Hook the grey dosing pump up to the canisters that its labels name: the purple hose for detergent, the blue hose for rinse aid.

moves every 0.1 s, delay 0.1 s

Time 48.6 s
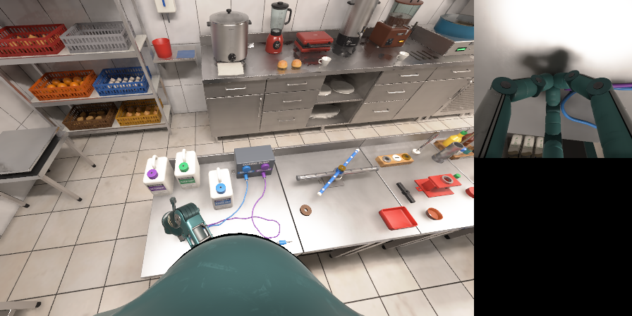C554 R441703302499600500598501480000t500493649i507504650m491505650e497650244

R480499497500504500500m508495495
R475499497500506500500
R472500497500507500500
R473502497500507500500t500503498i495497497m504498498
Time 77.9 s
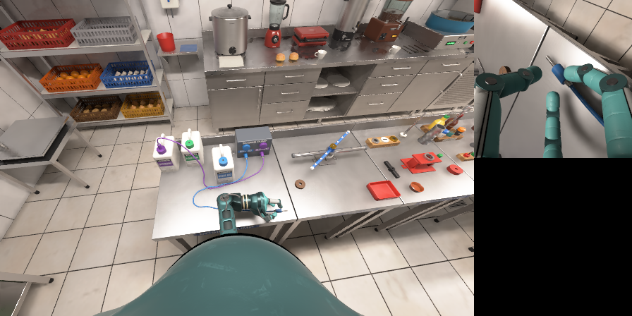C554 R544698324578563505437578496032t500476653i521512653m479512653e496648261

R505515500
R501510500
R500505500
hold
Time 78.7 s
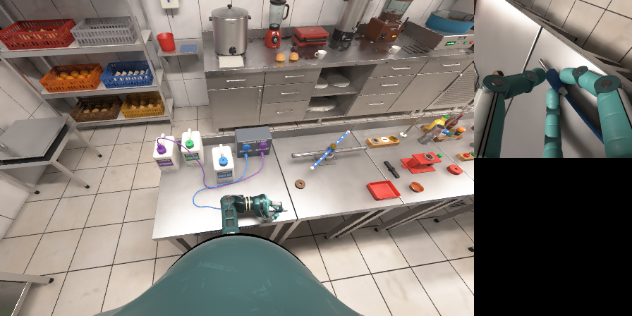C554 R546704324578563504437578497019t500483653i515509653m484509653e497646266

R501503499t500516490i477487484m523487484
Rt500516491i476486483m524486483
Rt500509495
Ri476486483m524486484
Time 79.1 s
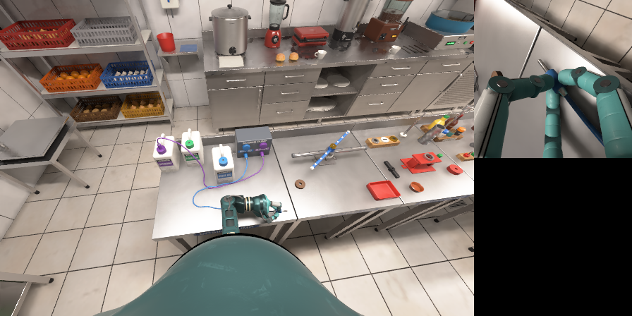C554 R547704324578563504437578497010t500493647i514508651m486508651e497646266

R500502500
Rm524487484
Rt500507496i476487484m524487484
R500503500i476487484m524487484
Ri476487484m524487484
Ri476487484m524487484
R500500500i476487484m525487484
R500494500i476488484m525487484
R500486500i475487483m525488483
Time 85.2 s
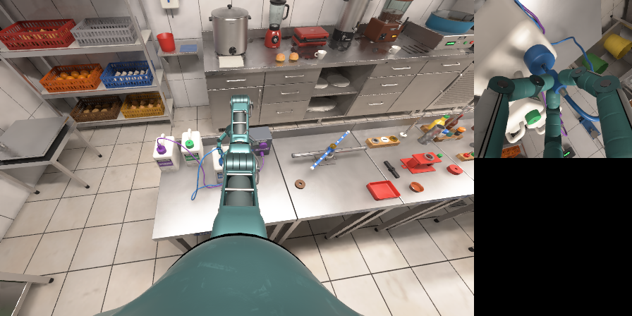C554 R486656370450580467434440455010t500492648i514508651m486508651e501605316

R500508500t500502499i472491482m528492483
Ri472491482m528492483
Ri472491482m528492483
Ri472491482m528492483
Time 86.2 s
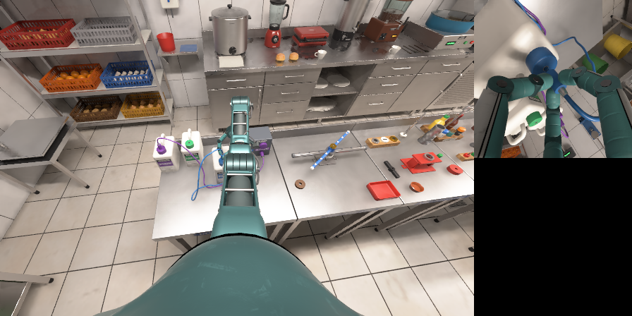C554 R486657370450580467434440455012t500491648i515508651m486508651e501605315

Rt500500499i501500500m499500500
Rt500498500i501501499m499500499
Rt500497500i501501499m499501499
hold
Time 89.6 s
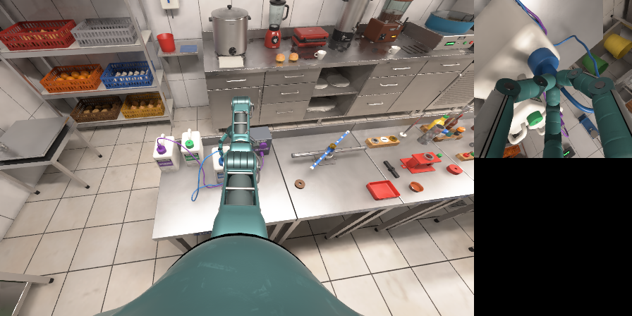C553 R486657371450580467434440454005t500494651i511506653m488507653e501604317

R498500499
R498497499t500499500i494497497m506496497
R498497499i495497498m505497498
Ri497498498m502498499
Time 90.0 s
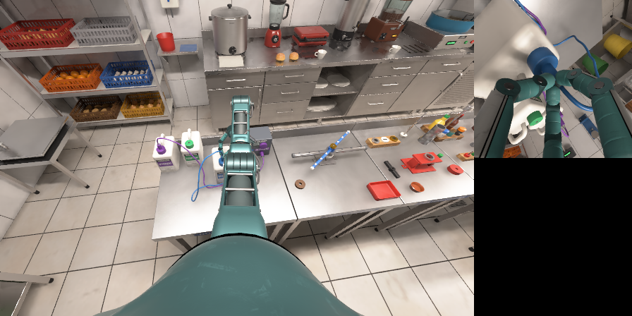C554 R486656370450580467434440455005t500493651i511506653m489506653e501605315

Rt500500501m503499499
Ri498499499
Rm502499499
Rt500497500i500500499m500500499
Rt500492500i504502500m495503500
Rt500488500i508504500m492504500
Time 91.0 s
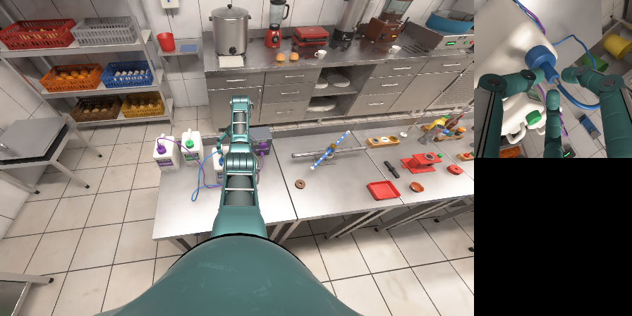C554 R486656370450580467434440455026t500479652i518511652m481511652e501605315

R501500500
R504497503
R510492507500499501500
R519483511501499503500
R527475513502499505500t500497500i503502500m498501500
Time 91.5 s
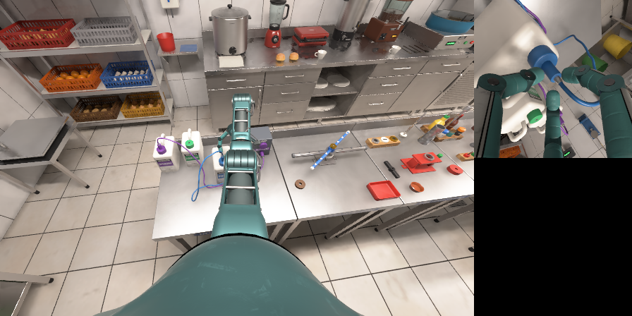C554 R489654372450580466435439454026t500479652i518510652m481511652e505599318

R532469508502496508500t500493500i506504500m494503500
R531466499502492512500
R521466489500489514500
R508469484498488514500
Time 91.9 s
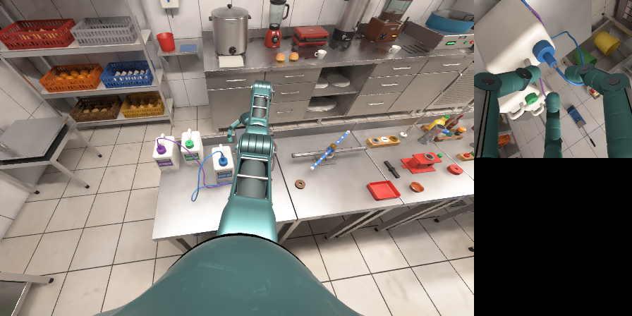C554 R500642374443574465445434449037t500473652i523513652m477513652e513591320

R501477486498490510500
R499486490498494506500
R499493494
R500498498500499501500
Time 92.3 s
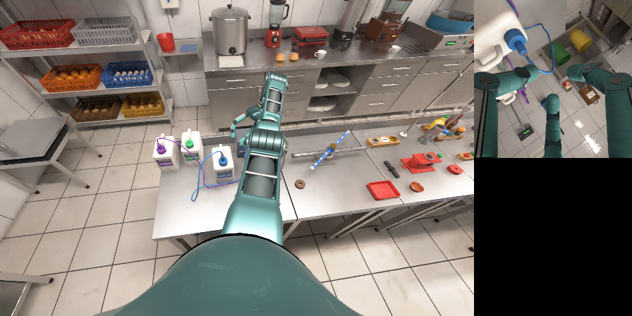C554 R502631368438564455464425444040t500472652i524514652m476514652e517588320

hold
hold
hold
hold
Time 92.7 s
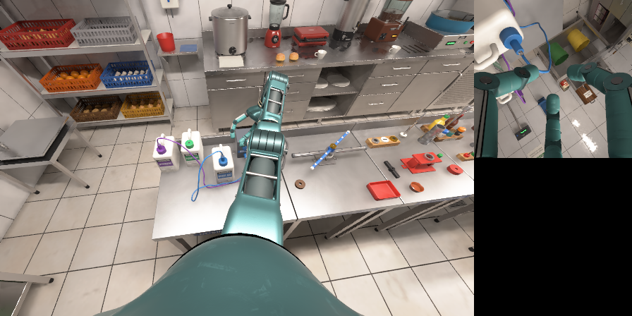C554 R502631368438563454465425444040t500472652i524514652m476514652e517588320

hold
hold
hold
hold
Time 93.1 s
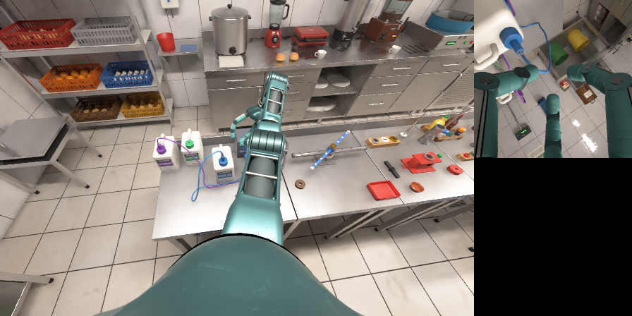C554 R502631368438564454465425444040t500472652i524514652m476514652e518588320

hold
hold
hold
hold
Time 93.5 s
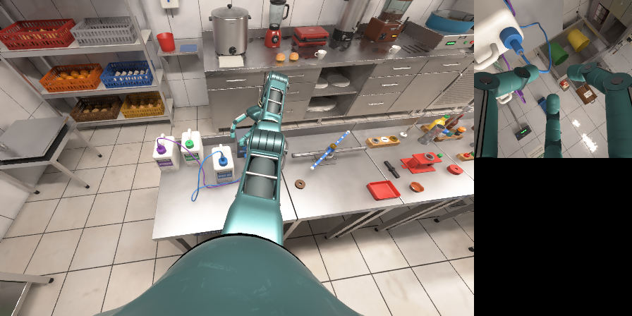C554 R502631368438564454465425444040t500472652i524514652m476514652e517588320

done
